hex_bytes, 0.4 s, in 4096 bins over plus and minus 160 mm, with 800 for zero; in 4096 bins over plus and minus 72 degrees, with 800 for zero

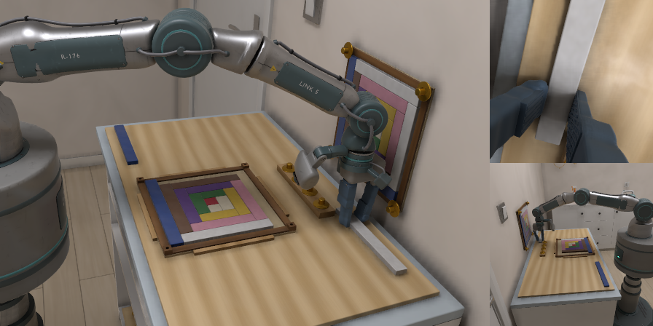R 266 619 885, 2 100 -3, -93 0 -37, 26. Base. Camera 1446, 3 49 87, 100 -6 0

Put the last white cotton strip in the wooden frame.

7D58726767FB7F5962C41800800800
